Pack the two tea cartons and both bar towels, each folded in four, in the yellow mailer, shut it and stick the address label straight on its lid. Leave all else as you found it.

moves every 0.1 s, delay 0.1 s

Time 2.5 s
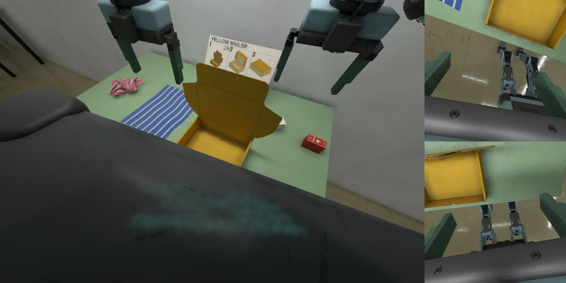C557 R555549321500600499592500462110e608521272 L471548331501600500593499462110e403480296 E522557

hold
hold
R494497497501505510470e510498492 L495496502502503499470e491507501
R489496496500510521500e520497483 L491495507504506499500e482515503
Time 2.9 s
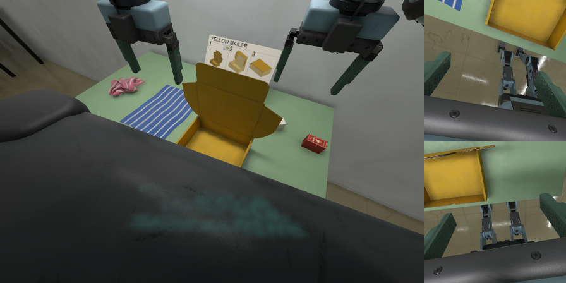C557 R554548320498600499592502461110e608521272 L470547331501600501592499462110e403480296 E522557

R487493495499513526500e524501480 L490495508505507496500e478518501
R487491494498514526500 L491495507504507494500e476518497
R488490494497514526500 L492496506503507491500
R488488494496515526500 L493497506503507488500
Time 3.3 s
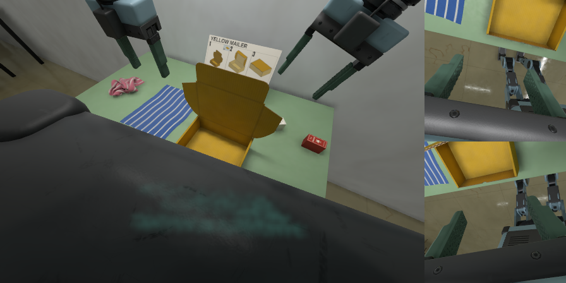C557 R549546318466594501579529446080e617523265 L466546334507600506588496453080e394487296 E522557

R489485495494515526500e517526486 L495497505503507484500
R491484495493515526500 L497498504503507481500
R493484496491516526500 L500500503502507477500
R494483496490516525500 L503500502501507473500
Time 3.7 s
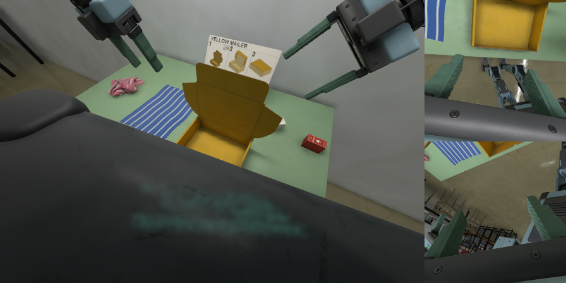C557 R544539316430571507544550425080e625534259 L464545337535593508578476443080e381502295 E522557

R496483498490515523500 L504498502501506469500
R498484499491514521500 L503494503501504465500
R499484499490514521500 L500495504503503474500
R501482500488514523500 L497501505508503496500
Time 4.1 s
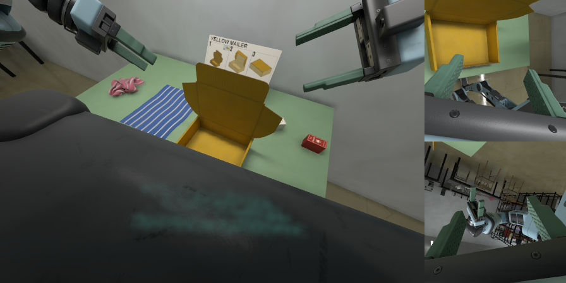C557 R543532315412545516507547412080e631542251 L465544338574567505554445436080e370534292 E522557

R504480501486515525500 L498504505511503511500
R507480502485516525500 L500505505511504513500
R508482503485516524500e511505476 L500505505510504510500
R508482504484516524500e511501476 L500505506510505508500
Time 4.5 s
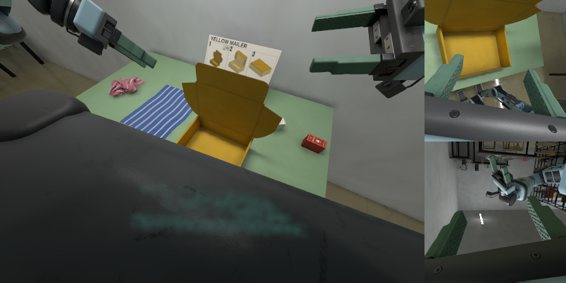C557 R544524316407517532473523407080e634548243 L464546340566574512556462426080e369535292 E522557

R510484505483516523500 L502504505509506507500
R514486506483516523500 L504504505509506506500
R516486507483516522500 L506503505509506505500
R517489507483515522500 L507503505509507505500e505486504
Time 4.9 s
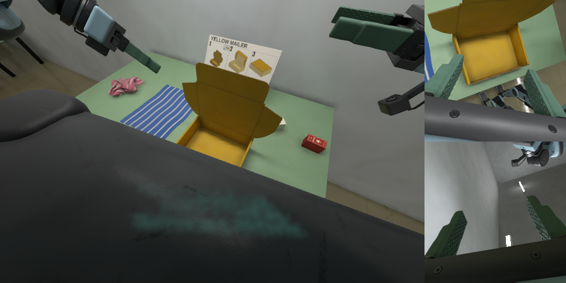C557 R549518318413498550451490414080e639547232 L465547342561578517553477418080e371528293 E522557

R516491507484515520500 L506502505508507505500e505487504
R516495507485513517500 L506502505507506505500e504489504
R515495506487511515500 L506500504507505504500e505488503
R516498506487512515500e498458482 L507500504507506504500
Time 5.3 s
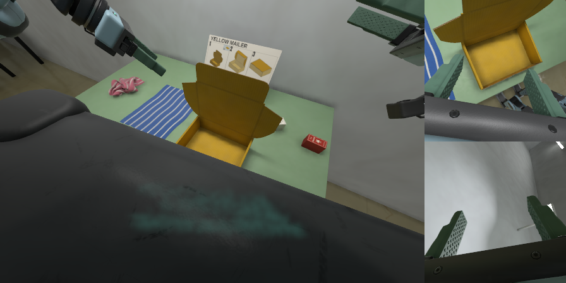C557 R557514321430489571442451435080e642535223 L469549345556580521545493411080e373522295 E522557

R518499505486513515500e496460482 L508500504507506504500
R521503506484514515500e494464484 L509500504508507505500
R522505506483515516500e492465486 L510500504509508506500
R523507505482516516500e491467487 L511499505510508506500
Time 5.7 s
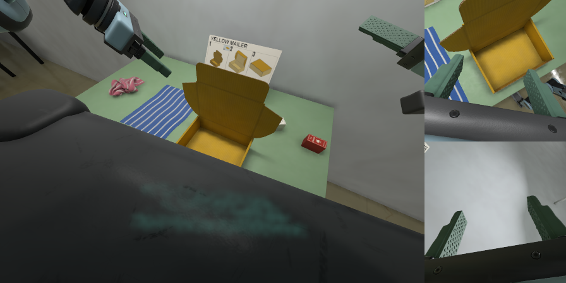C557 R565514324448492585446426460080e641519216 L472549347553581525535506407080e376516296 E522557

R524509504482517516500e492472488 L511498505510508507500
R524511502482517515500 L511498504510508507500
R523512500482517514500e495487493 L511496504510508507500
R523516498482517514500e499499497 L511498504510508508500
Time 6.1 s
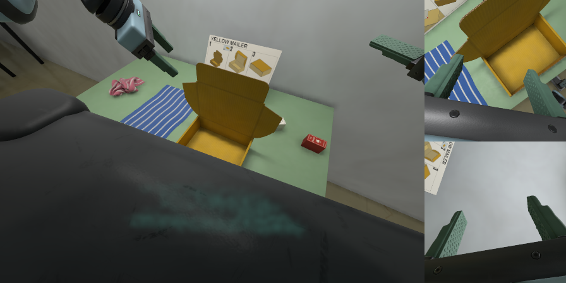C557 R576518325472506596460409494080e637507211 L477548349548582532522524405080e381507299 E522557

R522518496482517513500e502503498 L512496504510508508500
R522516493482517512500e501503500 L511495504511508509500
R521518491482518512500e503505502 L510495503511508509500
R520520489482518512500e501504505 L510495503511508510500
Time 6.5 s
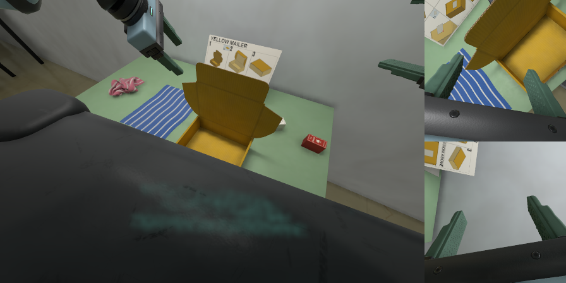C557 R585526322494529595481406527080e637507210 L482546351541582540506541409080e388499300 E522557

R519521487481518511500 L510495504511508510500
R518519484481518509500 L509494504512508510500e515487503
R517518481481519508500e495490504 L508493503512508511500e516487503
R517518479480519508500e497496508 L508493503512507512500e518484501
